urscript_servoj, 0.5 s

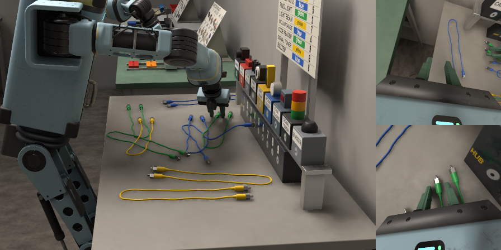R joints 100 3 -119 74 -93 27 8, 521 107 16, 22 51 -83, 92 -39 1, 32. L joints 114 102 -101 141 -116 65 45, 365 416 196, 57 1 -82, 2 -100 0, 33. Torso joints 486. Base. Camera 248 -1784 649, 8 94 -33, 100 -9 0
servoj([1.7501, 0.0545, -2.0737, 1.2966, -1.6154, 0.4779, 0.1475]) # right
rq_move(180) # right
servoj([1.9903, 1.7822, -1.7554, 2.4575, -2.0260, 1.1296, 0.7891]) # left
rq_move(179) # left
set_torso([0.486])
set_base([0.000, 0.000, 0.0000])

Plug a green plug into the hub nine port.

servoj([1.7477, 0.0505, -2.0781, 1.2911, -1.6247, 0.4731, 0.1544]) # right
rq_move(255) # right
servoj([1.9914, 1.7813, -1.7541, 2.4557, -2.0239, 1.1297, 0.7878]) # left
set_base([0.000, 0.000, 0.0001])
